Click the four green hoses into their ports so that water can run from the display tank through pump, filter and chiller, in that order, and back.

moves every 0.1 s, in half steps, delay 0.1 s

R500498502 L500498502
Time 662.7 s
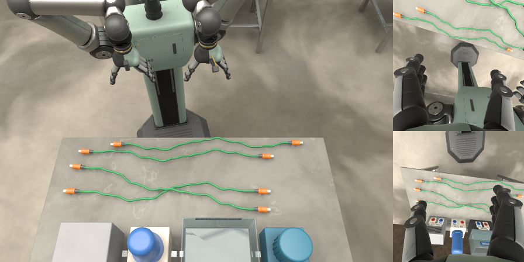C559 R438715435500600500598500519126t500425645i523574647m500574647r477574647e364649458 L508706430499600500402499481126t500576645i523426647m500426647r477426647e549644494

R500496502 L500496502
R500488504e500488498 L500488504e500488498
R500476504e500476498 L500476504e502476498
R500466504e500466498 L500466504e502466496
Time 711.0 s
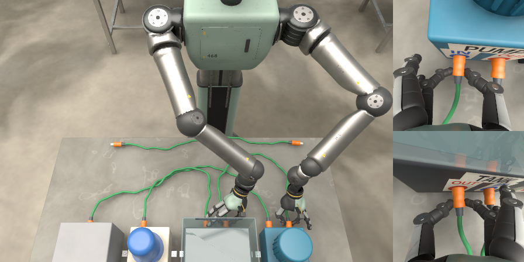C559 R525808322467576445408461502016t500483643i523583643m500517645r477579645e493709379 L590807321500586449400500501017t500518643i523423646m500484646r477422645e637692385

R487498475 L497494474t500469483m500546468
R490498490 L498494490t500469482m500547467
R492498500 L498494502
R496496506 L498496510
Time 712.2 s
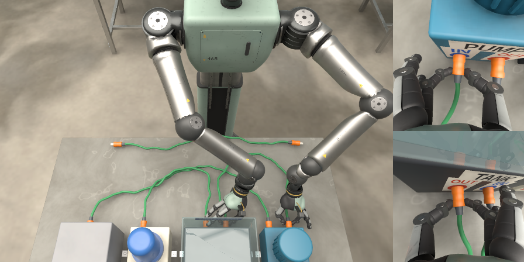C559 R525808323466575443408461503019t500481644i523583643m500518646r477578645e492708379 L590807321500585447400500500019t500519644i523423646m500482647r477422645e639692387

Rm500500499 L496498504t500501499m500500499
R496500500t500500499m500500499 Lm500501499
R496496502t500498499m500503499 L498496502t500503500m500499499
R502478510t500494500i500506496m500507500r500508496 L498478510t500507500i500491496m500495499r500492496
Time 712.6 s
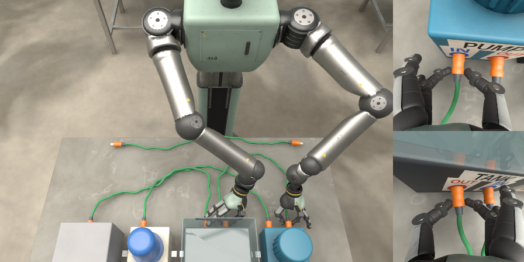C559 R525808322466575444408461503022t500480643i523583643m500519646r477579645e492708379 L590807321500585448400500501023t500520643i523423646m500480647r477422646e639692387

R507458520t500492501i500511493m500507500r500514492 L499454518t500507501i500486492m500493499r500486492
R506440534500504500500t500493501i500515490r500514492 L507436530500496500500i500483490m500494500r500486492
R498432544500508498500t500497501i500512491r500512492e501458484 L514432541500490500500t500503501i500485490m500498501r500487491
R470444551502520496500i500509493m500501501r500509493e507428478 L528444549502478498500i500489492r500489492
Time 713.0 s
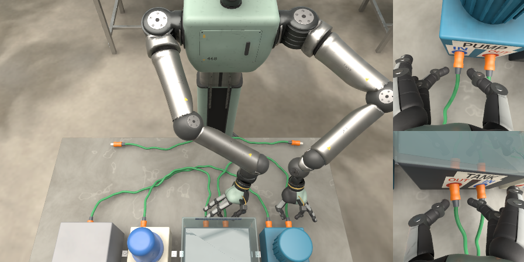C559 R526799327466576444408462505036t500472644i523595635m500526646r477593637e491705377 L591797326501585448400500499035t500526644i523408637m500473646r477409638e643687390

R436462553504530494500e505412476 L540462554502468498500i500492494r500491492
R416476552504536494500r500504497e489424479 L548478554502464498500r500494495
R410484552504538492500i500503497r500504497e473446483 L550486554502462498500
R410488552504540492500e463450484 L550488552502462498500i500499499r500496496
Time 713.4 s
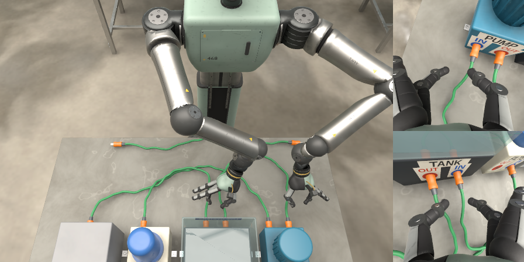C559 R511791340458579455409467527037t500472645i523601631m500526647r477599632e487686371 L602790339515586451404501472036t500527645i523398630m500474647r477400632e650684396

R412488552502538492500r500503497e470448489 L550490552504462498500i500499499r500497497
R416488552502538492500i500503497r500503497e474444491 L552490552504462498500r500497497
R422488555500538490500r500504497e468450491 L552490552502462498500r500498498
R426490555500538492500 L552492554502462498500
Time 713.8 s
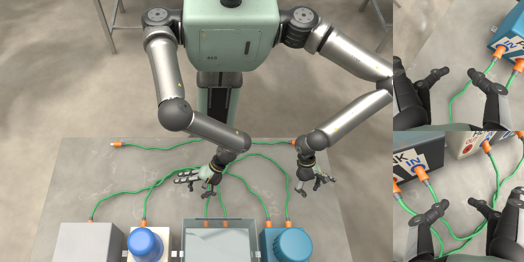C559 R493789351453582468418473551037t500472645i523600632m500526647r477600632e480675369 L613788350528587459416502446036t500527645i523398629m500474647r477400632e653684399

R428490553498538492500 L550490550500462498500
R432494553498538492500r500501499 L550494552500462498500
R440494553496538494500 L550494552502462498500
R450494554494538496500e480476501 L550496552502462498500
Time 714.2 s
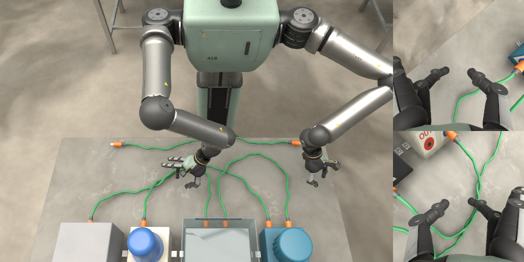C559 R479787363450585480434479573037t500472645i523600632m500526647r477603629e467673368 L625786361539587469434503425036t500527645i523397629m500474647r477401632e655684402

R456494554494536496500e486474501 L552498552500462498500e506496510
R462494552494536496500e488478501 L554498552500462498500e510488510
R466498555494538498500e488488501 L552496550500462498500e506480508
R470502555492538500500e486502499 L550500552502462496500
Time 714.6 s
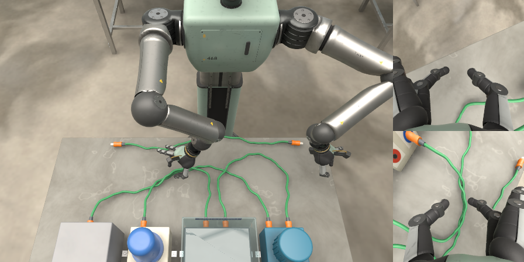C559 R471787374449585489456485589037t500472645i523600632m500526647r477603629e465668368 L637786373547586481458503409036t500527645i523397629m500474647r477401632e658681406

R472502553492536500500 L550500550500462494500
R474506553492536502500 L552504550500464494500
R474510553492536504500 L554510552500464494500
R474520551490534506500 L554520550500466492500
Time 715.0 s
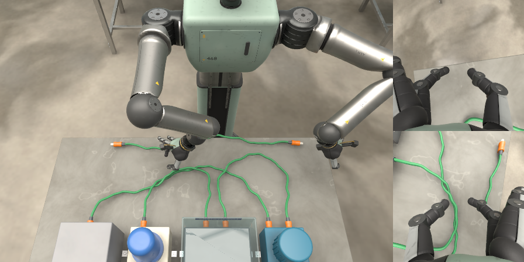C559 R465788386446584498482491598037t500472645i523600632m500526647r477603629e461672368 L649788384553585496485504401036t500527645i523397629m500474647r477401632e661682411

R474528545492530510500 L550528544500470490500
R477534529496520510500 L535532528501480488500e489516481
R483534513498510510500 L519532513500490490500e481516471
R490522506 L508520504
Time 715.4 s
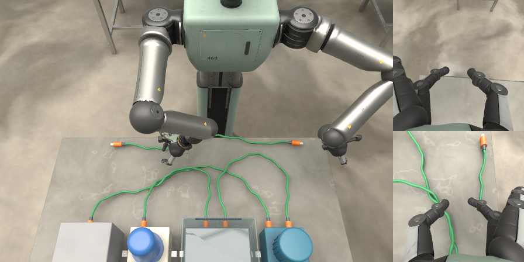C559 R460795392440580504499495600037t500472645i523600632m500526647r477603629e463681368 L657795390559580505501505400036t500527645i523397629m500474647r477401632e659685409

R496508504 L500504502500500498500
L498496504
hold
hold
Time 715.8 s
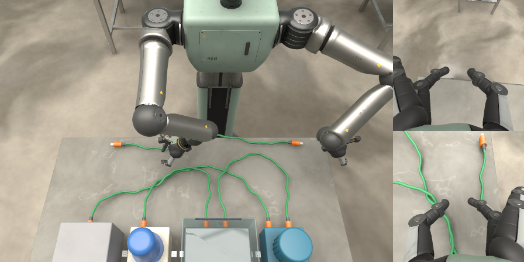C559 R460796393440580504499495600037t500472645i523600632m500526647r477603629e463683368 L658796391560580505501505400036t500527645i523397629m500474647r477401632e659686408

hold
R498500500
R498500500
hold
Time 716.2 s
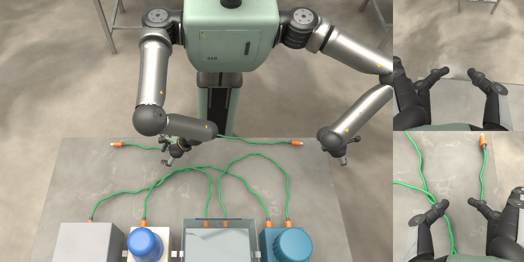C559 R460796392440580504499495600037t500472645i523600632m500526647r477603629e463683368 L658796390560580505501505400036t500527645i523397629m500474647r477401632e659686408

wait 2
B497494500
B491483500
B485470500
B480459500
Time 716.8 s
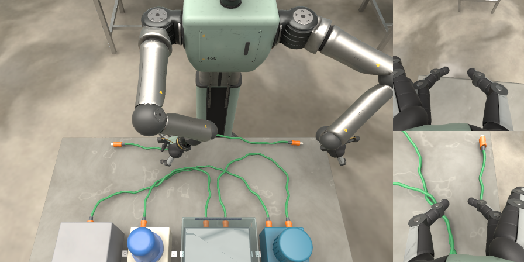C559 R457796394439580504499494600037t500472645i523600632m500526647r477603629e456683372 L654796392560580505501506400036t500527645i523397629m500474647r477401632e652686412

B476451500
B474447500
B473445500
B473446500
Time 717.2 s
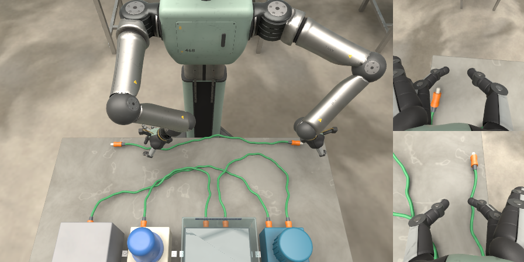C559 R437796404440580504499495600037t500472645i523600632m500526647r477603629e440683380 L634795403560580505501505400036t500527645i523397629m500474647r477401632e636686420

B475449500
B478457500
B483466500
B488476500
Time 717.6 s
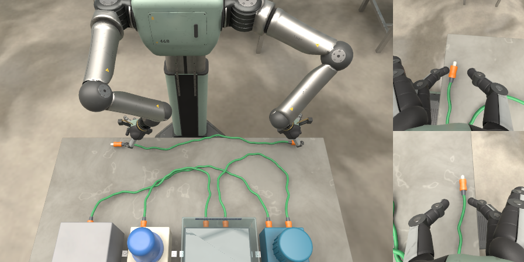C559 R415796416440580503499495600037t500472645i523600632m500526647r477603629e419683391 L613795414560580505501505400036t500527645i523397629m500474647r477401632e614686431

B494488500
hold
R506498498
hold
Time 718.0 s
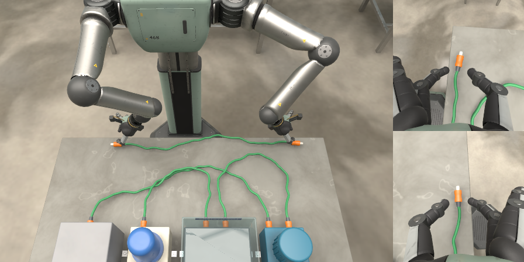C559 R409796419440580504499495600037t500472645i523600632m500526647r477603629e412683395 L606795417560580505501505400036t500527645i523397629m500474647r477401632e608686435

hold
hold
hold
hold
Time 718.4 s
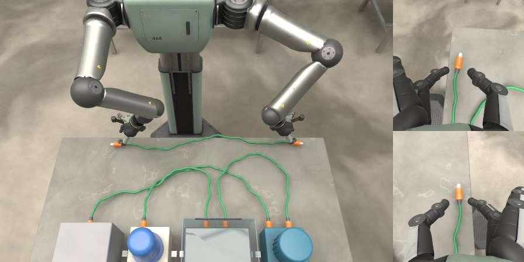C559 R409796419440580503499495600037t500472645i523600632m500526647r477603629e412683395 L607795417560580505501505400036t500527645i523397629m500474647r477401632e608686435

hold
hold
R494516502 L506516504500504500500
R486538503 L512534507500508500500
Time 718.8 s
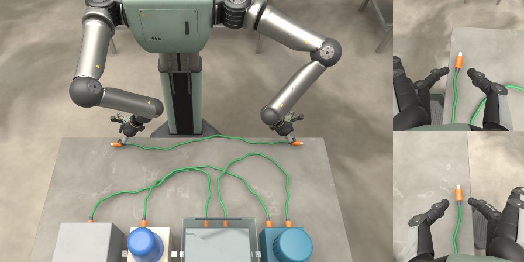C559 R409796419440580504499495600037t500472645i523600632m500526647r477603629e412683395 L607796417560580505501505400036t500527645i523397629m500474647r477401632e608686435

R480556505500502500500 L518552509500514500500
R480564505 L520562507498516500500e503532518
R484562503498502500500 L516562507498512500500e503540522
R490554504t500501501i500503497m500498500 L510554506500508500500t500499500m500502500e499536514
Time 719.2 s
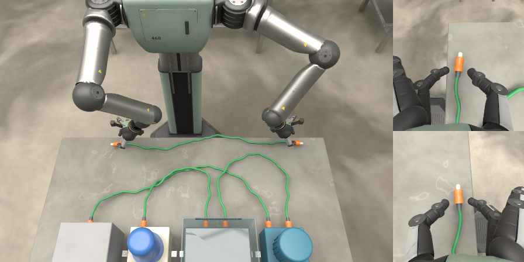C559 R406807419440580504500494600037t500472645i523600632m500526647r477603629e412691396 L611806418560580500492506400036t500527645i523397629m500474647r477401632e608691437

R496542502t500504501m500494500 L504542504t500495500m500506500e494528504
R498532502t500508500m500491500 L498530502t500492500m500509500e494524502
R498516502t500511500i500503497 L496516500t500489500
R498504502t500506500m500494500 Lt500496500m500506500
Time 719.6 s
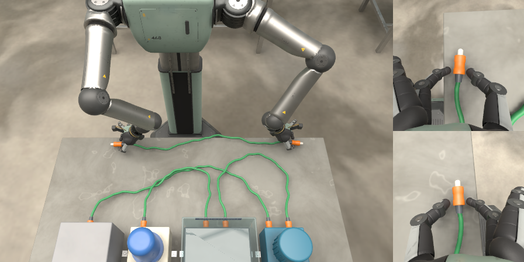C559 R405817419439579504500495600026t500477645i523599632m500520647r477603629e413699398 L612817418561580498489506401024t500522645i523397629m500480647r477401632e607698439

Rt500505500m500495500 Lt500501500m500501499
R500494502t500503499i500503497m500493498r500499501 L498494506t500497499i500502501m500509497r500498498
R504472502500500496500t500508497i500501499m500486495r500495504 L496472504500500504500t500492497i500506505m500516494r500501501
R506450502500500494500t500512495i500497502m500480491r500494505 L492448502500500506500t500489496i500506505m500517494r500504503
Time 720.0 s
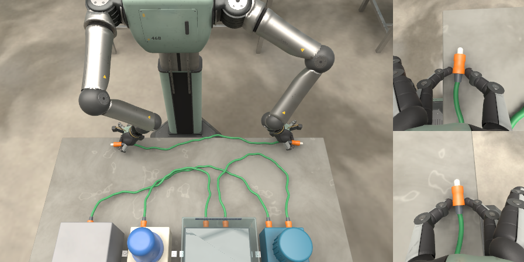C559 R405817419440580504500495600020t500480646i523599633m500518647r477602629e412697397 L612816418560580498489506401020t500521645i523399630m500483646r477401633e609696440

R504446502500500494500t500511495i500495504m500483492r500494505 L490444504t500493498i500506505m500509497r500506505
R504456502t500506498i500494504m500489496r500494505 L492454504500498504500t500494498i500506505m500506498r500506504
R500476502t500505498i500497502m500492497r500494505 L496472502i500507505m500507497r500506504
R500492502r500493505 Lt500493497i500507504m500510496r500505504
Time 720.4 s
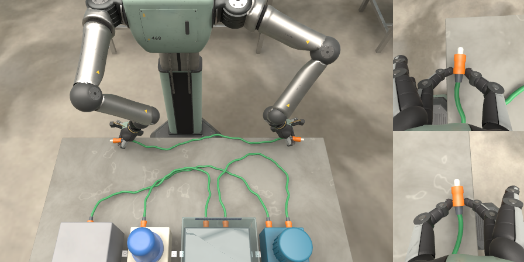C559 R406807419443582504500495600019t500481645i523590639m500517647r477595636e409690396 L611806419557582498489505401020t500520645i523406636m500483646r477408638e612691445

L498498500t500491497i500507504m500512495r500507504
Rm500491497r500497502 Lt500490497i500507504m500514495
Ri500503498r500497502 Lt500489496i500507504m500516494r500503502
Lt500488496i500507504m500518493r500504502
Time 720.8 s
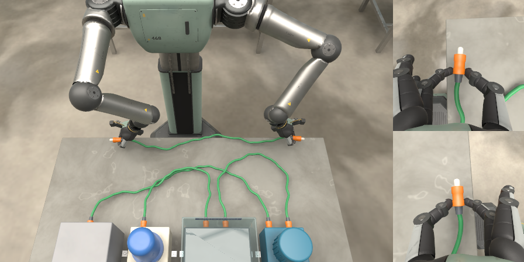C559 R407806419443582504500495600019t500480645i523587641m500517647r477589640e409690396 L611806418557582498489505401019t500520644i523415641m500483646r477415642e612691445

Li500506503
R496500504 L496498504r500502501
Li500503501r500502501
hold
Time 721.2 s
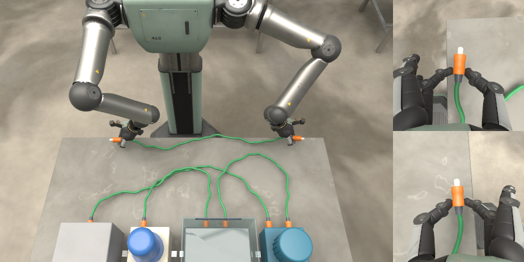C559 R406806419443582504500495600019t500480645i523588641m500517647r477587641e409690396 L610806419557582498489505401018t500520644i523421645m500484646r477418644e612691445

hold
R498482500500498496500t500510496i500503498m500485494r500501499 L492476498500502502500t500480491i500497499m500530485r500500499
R498464494500496494500t500515494m500477490 L482456493502506506500t500469483m500544471r500499499
R499454480500488494500t500517493i500502499m500475488r500499500 L457448480502512506500t500466480i500498499m500546466r500501500
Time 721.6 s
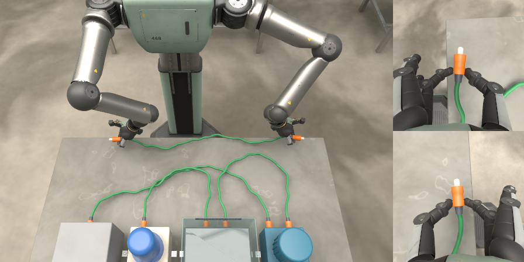C559 R406803419444583504498495600018t500481644i523590640m500517646r477587641e407686396 L609802418555583497487505401017t500519644i523420644m500484646r477419644e613689447

R497456468500480494500m500474488r500497502 L429454467500520506500i500501500m500547466r500502501
R498462456502472494500i500499501r500495502 L412468458500524504500i500502501
R498470450502470496500r500496502 L402478454500526502500r500502501e454498412
R498478450502470498500 L402484454500528502500e442484399
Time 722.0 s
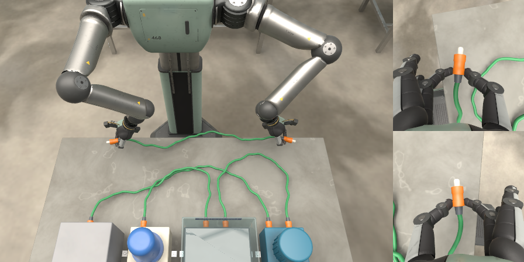C559 R406795410448585495480494598018t500481644i523590640m500517646r477582643e404676395 L591795409551585488470505405017t500518643i523421645m500484646r477421645e608689435

R496482450502468498500r500496502 L404482452500528502500e430478401
R498482450502468498500t500520491m500470484 L404482456500528502500e422470402
R498482452502470498500t500524489m500465480 L406482458500526502500e424472415
R498484452502470498500t500523489m500466481r500497501e480482505 L404484456500526502500e419476424
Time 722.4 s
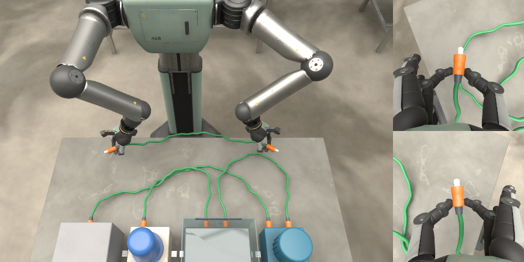C559 R406791398451586485457492590017t500481644i523588641m500516646r477579645e402669396 L570791398546586478451504413017t500518643i523422645m500484646r477422645e592683415

R498488450502468498500m500465480e466494506 L402488456500528502500e421484434
R498490448502468500500t500526487m500461476e458502508 L400488454500528502500e417480440
R498490450502470500500t500529485m500457472e456508510 L402490454502528502500e418478450
R500492452502470500500t500532482m500453467e455510512 L404490452500528502500e426482461
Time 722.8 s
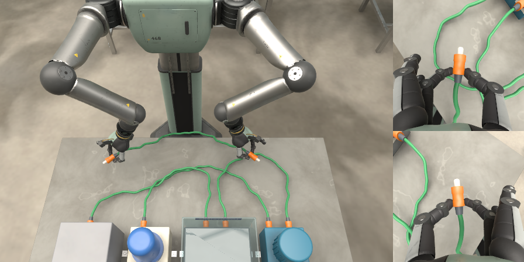C559 R406789388455586477440490579017t500482644i523588641m500516646r477577645e396668397 L552789389540586470436504423017t500518643i523422645m500484646r477422645e578680405

R498496452500468500500t500533481m500452465r500501500e455512512 L404494454500528502500e435496469
R498498452500468500500e455514512 L404496456500528504500e439500475
R500498450500468500500e457516512 L404496456500528504500
R500500450500468502500e459518514 L406496454498528502500
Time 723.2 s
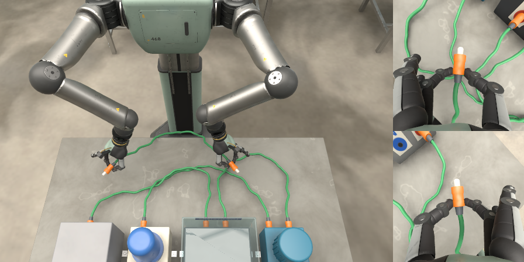C559 R406789375462586467421489560016t500482644i523588641m500516646r477578645e384671401 L528788376531587462419503441017t500518643i523422645m500484646r477422645e559677396

R500502450500468502500e459520516 L404500452498528502500
R500506452502470502500e461522518 L404506454498528502500e446514488
R500506450500470502500e463520518 L406504454498528502500e454520492
R502508450500468502500e467522519 L406504456498528502500e452522496
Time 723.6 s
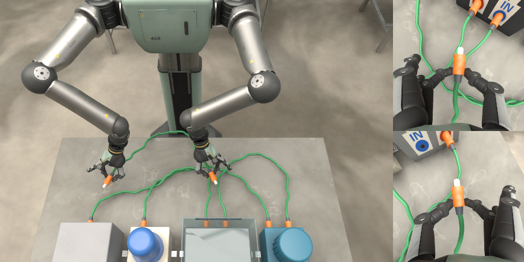C559 R406790363469586460410487541016t500482644i523588641m500516646r477578645e376676404 L507789365522587456409502459017t500518643i523422645m500484646r477422645e547680393

R502510450500468502500e469522517 L406506454498528502500
R500512450500468504500e473528517 L406506454498528502500
R500514448498468506500e481528513 L406506454498528502500
R500520446498470508500e492532508 L406508454498528502500
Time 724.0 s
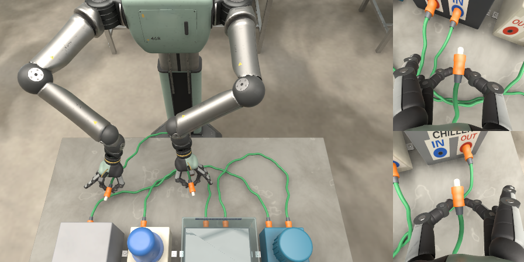C559 R406793351476585454403483519016t500482644i523588641m500516646r477578645e371681408 L486791355511587451402501479017t500518643i523422645m500484646r477422645e535682393

R502526444497472512500e512532497 L408510452498526502500
R504538452499478518500e541536482 L416518452498526502500
R506544460499486524500 L426528451498524502500
R505542466497494524500 L448546452496516502500e455552514
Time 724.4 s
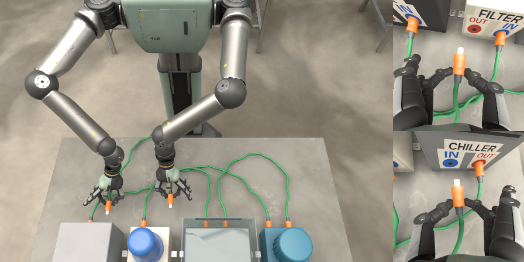C559 R406802340473582450404471503016t500482644i523588641m500516646r477578645e378688404 L466796343502586449400501498017t500518643i523422645m500484646r477422645e522686394

R505534472495498520500e557546484 L472556455494508502500e469566519
R503522478497498512500e534540495 L492550464494504502500e477558517
R501510484500500506500t500531483m500454467r500499500e522526499 L499534468e485546513
R501502488t500525487i500499500m500460475r500497501e514516499 L503516478e494534510
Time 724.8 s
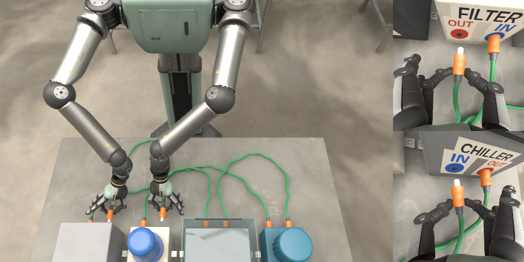C559 R406807334466578448408461502016t500482644i523588641m500516646r477578645e386696403 L462806334499584446400500502017t500518643i523422645m500484646r477422645e517697397

R502500494t500520491i500497501m500467482r500496502 L505506486e498522506
R502498496t500515494i500499501m500474488r500496501 L506500492e500512504
Ri500503498r500499500 L504500498
Rr500502499
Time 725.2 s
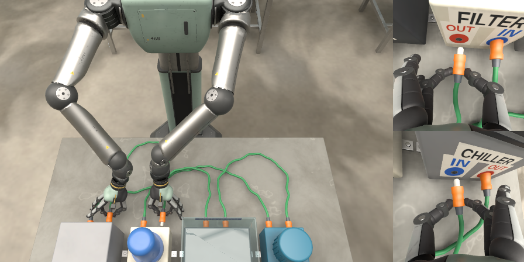C559 R406808333466578448408461503018t500481644i523583644m500517646r477573647e387696403 L462807331499584446400500502017t500518643i523422645m500484646r477422645e517700398

hold
Ri500505497r500503499
hold
hold
hold
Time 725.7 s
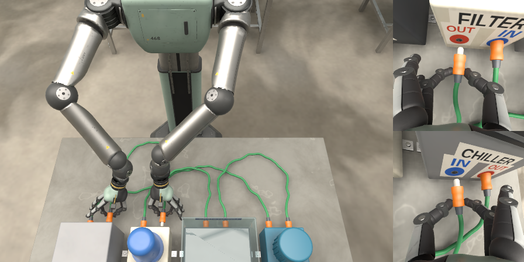C559 R406808333466578448408461503018t500481644i523587642m500517646r477577646e387696403 L462807331499584446400500502017t500518643i523422645m500484646r477422645e517700398

R504496500 L504498502
R506494500 L506498502
hold
hold
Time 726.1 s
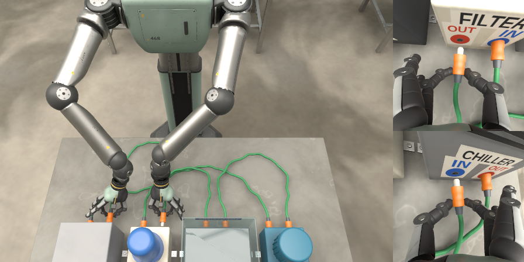C559 R407807333466578448408461503018t500481644i523588641m500517646r477577646e387696402 L463807331499584446400500502017t500518643i523422645m500484646r477422645e517700398

hold
R502500496502500500500 L504498494500496500500
R505500488504502500500t500515495m500476489 L505500486498494500500
R505500486 L503500486t500468482i500501500
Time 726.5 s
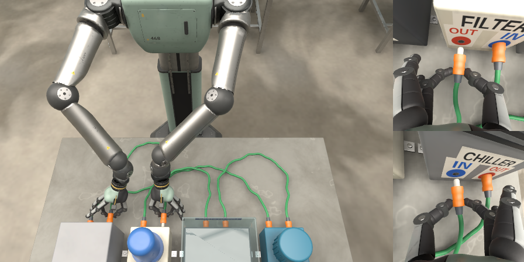C559 R407808331466579449408461503018t500481644i523588641m500517646r477577646e389697402 L463807330500584446400500499017t500518643i523422645m500484646r477422645e516701398

R504498490t500514495m500477490 L503498488
R502496490m500478490 L502498490
R501496488 L502498490m500546467
R501496486t500514495m500479491 L503496486
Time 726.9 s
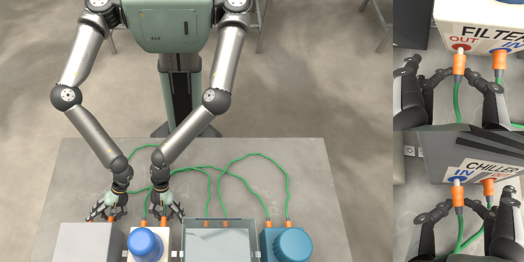C559 R407808328465579450408461503018t500481645i523588641m500516646r477577646e391697402 L463807326500584446400500499017t500518643i523423645m500484646r477422645e514702399

R503496484 L505496482
R503496478t500515494m500477489 L507498476
R503496472t500518493m500473487 L509498470
R501496470t500520491m500469484 L509498470e484520507
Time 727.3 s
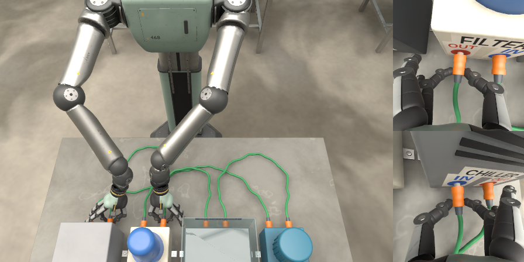C559 R407808326465580450408461502018t500481645i523588641m500516646r477577646e393698401 L463808324500584446400500500016t500518643i523423645m500484646r477422645e512703400

R501496468t500523489m500466481 L512496464e488520509
R502494462t500526487m500462477 L514498457
R502494456t500529485m500458473 L514500457
R500494458t500529484m500457471 L516498457496496500500m500547466
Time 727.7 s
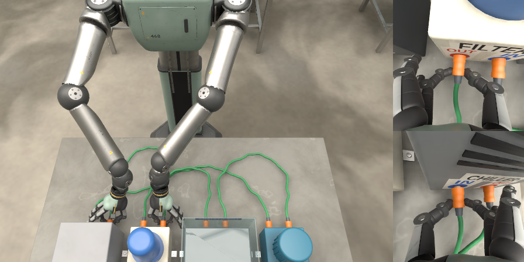C559 R407808324465580451408461502017t500482644i523588641m500516646r477577646e395699401 L463808323500585447400500501016t500518643i523423645m500484645r477422645e510705402

R501494466t500530484m500456471 L516498459
R503494478 L515498473
R502494492 L513498487
R504494500 L508498498
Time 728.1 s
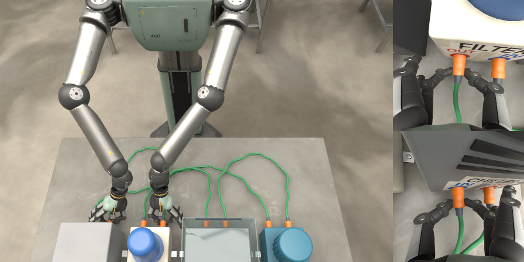C559 R407808324465580451408461502017t500482644i523588641m500516646r477577646e395699401 L463807323500584446400500499016t500518643i523423645m500484645r477422645e511705401

R504494508 L506498506
R506494508 L506498506
hold
hold
